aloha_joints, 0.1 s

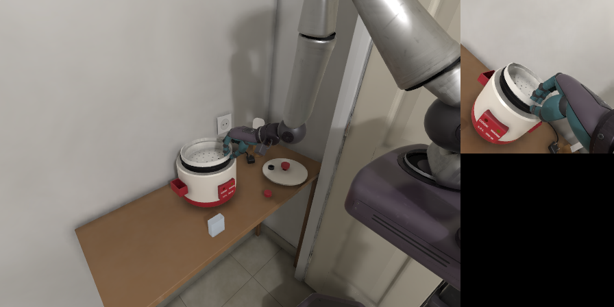R joints -27 48 -8 124 -6 -57 6, 527 194 997, 43 17 -89, 80 38 46, 4, tips 15 36 125, 24 54 125, 7 57 127, -10 43 56, -22 41 51. Torso joints 826. Camera -24 537 1401, 72 -45 -53, -54 -84 -1
[-0.469, 0.841, -0.145, 2.163, -0.105, -0.988, 0.109, 0.04, 0.015, 0.036, 0.125, 0.024, 0.054, 0.125, 0.007, 0.057, 0.127, -0.010, 0.043, 0.056, -0.022, 0.041, 0.051, 0.826]

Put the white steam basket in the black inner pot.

[-0.464, 0.759, -0.152, 2.217, -0.125, -0.961, 0.111, 0.27, 0.015, 0.025, 0.124, 0.024, 0.068, 0.124, 0.007, 0.069, 0.125, -0.010, 0.043, 0.060, -0.021, 0.038, 0.054, 0.826]
